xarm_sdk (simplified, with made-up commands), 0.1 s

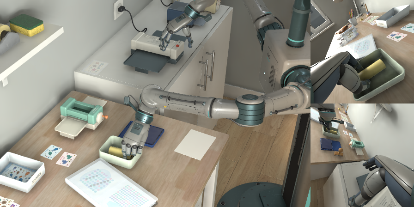R 480 -138 219, 0 0 -100, 98 18 0, 93, tips 15 -10 122, 21 103 119, 4 105 123, -13 105 119, -28 101 98. L 705 273 27, 13 -8 -99, -50 -87 0, 9, tips 17 -24 122, 16 -65 123, 7 -33 70, -8 -29 64, -17 -31 56. Camera 776 1657 1233, -10 -81 -58, -99 11 2
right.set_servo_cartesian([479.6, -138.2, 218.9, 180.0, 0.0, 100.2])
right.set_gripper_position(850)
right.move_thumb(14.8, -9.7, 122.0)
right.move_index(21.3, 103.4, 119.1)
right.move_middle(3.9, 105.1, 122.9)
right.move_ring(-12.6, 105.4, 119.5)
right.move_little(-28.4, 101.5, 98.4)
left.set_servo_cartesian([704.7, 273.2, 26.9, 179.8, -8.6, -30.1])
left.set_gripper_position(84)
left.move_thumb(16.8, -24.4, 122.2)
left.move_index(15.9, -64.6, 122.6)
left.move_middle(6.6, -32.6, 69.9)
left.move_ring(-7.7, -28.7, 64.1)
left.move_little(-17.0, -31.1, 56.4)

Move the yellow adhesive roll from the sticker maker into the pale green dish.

right.set_servo_cartesian([479.7, -138.2, 218.9, 180.0, 0.0, 100.2])
left.set_servo_cartesian([704.5, 273.4, 24.9, 180.0, -7.6, -30.1])
left.set_gripper_position(0)
left.move_thumb(18.2, -42.6, 117.0)
left.move_index(17.7, -50.3, 119.7)
left.move_middle(6.6, -32.7, 69.8)
left.move_ring(-7.8, -28.8, 62.7)
left.move_little(-16.6, -31.1, 57.1)
